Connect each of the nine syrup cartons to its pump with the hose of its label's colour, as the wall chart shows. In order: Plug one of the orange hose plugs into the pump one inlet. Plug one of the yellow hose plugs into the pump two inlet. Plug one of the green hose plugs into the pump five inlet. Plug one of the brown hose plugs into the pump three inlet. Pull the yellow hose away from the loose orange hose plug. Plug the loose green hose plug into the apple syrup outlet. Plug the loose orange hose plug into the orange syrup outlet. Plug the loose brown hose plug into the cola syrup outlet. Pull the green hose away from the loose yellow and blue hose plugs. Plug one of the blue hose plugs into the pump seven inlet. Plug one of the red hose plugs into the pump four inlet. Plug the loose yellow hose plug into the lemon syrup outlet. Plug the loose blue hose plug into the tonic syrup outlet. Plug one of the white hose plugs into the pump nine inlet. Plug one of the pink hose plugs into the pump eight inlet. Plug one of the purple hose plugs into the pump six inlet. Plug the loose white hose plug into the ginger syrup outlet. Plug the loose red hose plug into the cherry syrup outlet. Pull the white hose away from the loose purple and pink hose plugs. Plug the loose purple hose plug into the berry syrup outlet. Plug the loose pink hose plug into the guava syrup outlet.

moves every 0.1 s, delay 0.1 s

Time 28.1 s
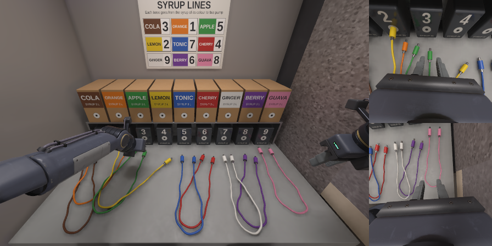C531 R595577321500591542600500499030e585551224 L447612376505576565600500492030e431541265 E500531

L501530517499499499500
L501528515
L501522510
L500514505
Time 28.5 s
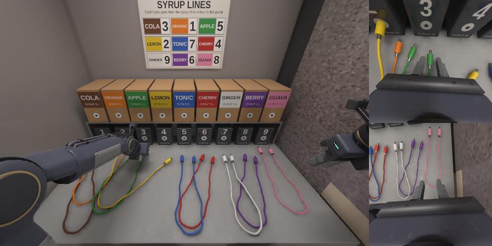C531 R595577321500591542600500499030e585551223 L447623382505577564600500493030e436542275 E500531

L500510502
hold
hold
hold
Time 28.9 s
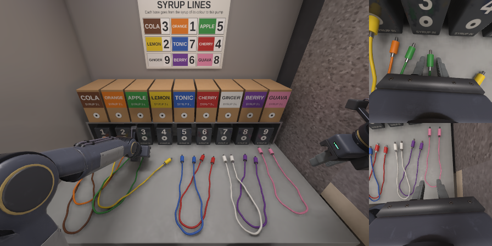C531 R595577321500591542600500499030e585551223 L448627384505577564600500493030e437543279 E500531

L499499499500500500470
hold
hold
hold
hold
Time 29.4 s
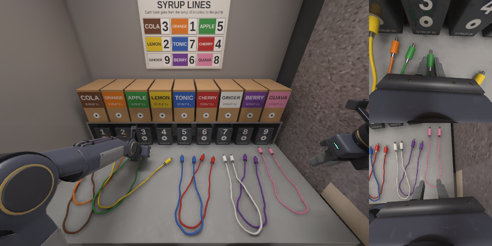C531 R595577321500591542600500499030e585551223 L447627384505577564600500493017e437543278 E500531

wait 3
L500494499
L501487499
L506480500
L513478501500499500500
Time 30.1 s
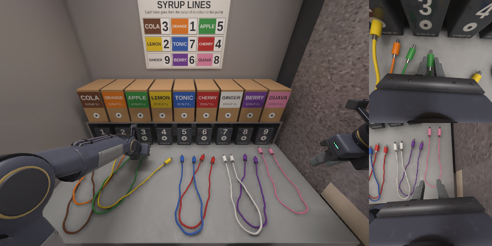C531 R595577321500591542600500499030e585551223 L448624384505577564600499493017e437543277 E500531

L527481502
L539488503500498500500
L549494505
L552496505500498500500
